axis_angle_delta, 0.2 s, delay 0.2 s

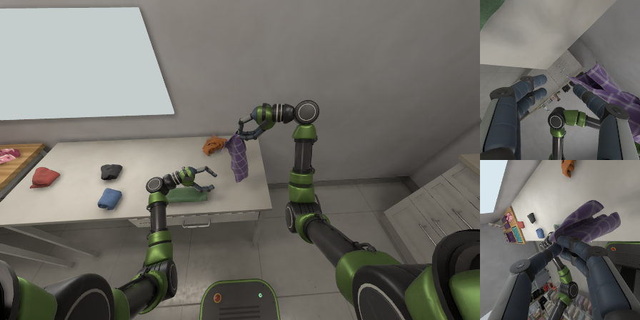R 612 -36 1185, 16 66 -73, -17 -71 -68, 0, tips 0 -6 145, 12 5 147, -12 6 146. L 564 106 938, 3 -90 -43, 66 -30 69, 40, tips 0 29 145, 12 -28 146, -12 -28 146. Base. Head -3 49. Camera 112 -4 1600, 66 -3 -75, -5 -100 0

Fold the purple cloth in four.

right position: 0.1 0.0 1.9; rotation: -0.01 0.01 1.00 2.3; gripper: 0.0; thumb: 0.0 1.2 -0.5; index: 0.0 -1.0 -0.5; middle: 0.0 -0.9 -0.4
left position: -0.1 -1.9 1.3; rotation: -0.67 0.72 0.21 15.6; gripper: 4.0; thumb: 0.0 0.0 0.0; index: 0.0 0.0 0.0; middle: 0.0 -0.1 0.0
base: 0.0 0.0 0.0
head: -0.1 0.1
